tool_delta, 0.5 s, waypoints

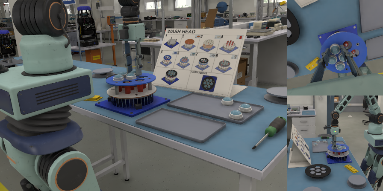R -53 237 1134, 0 100 0, 71 0 -70, 42. Base. Camera 371, -2 30 95, 100 6 0

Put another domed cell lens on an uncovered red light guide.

R502505477500501500502
